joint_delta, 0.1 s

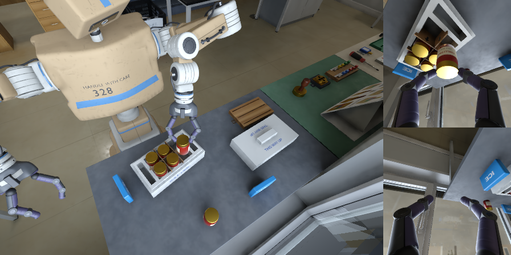R joints 133 64 -106 127 -73 0 49, 439 -327 174, 55 15 -82, -26 97 0, 55, tips 0 -36 146, 0 35 146. L joints 128 25 -101 110 -67 11 55, 441 115 175, 34 -24 -91, 57 82 0, 40, tips 0 29 146, 0 -28 146. Torso joints 408. Base. Camera 750 -44 741, -49 31 -82, 51 86 2

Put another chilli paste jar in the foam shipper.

R500500500500500500500501t500500500i500501500 L487500496507506483502485t500484495i500524492 B500500500
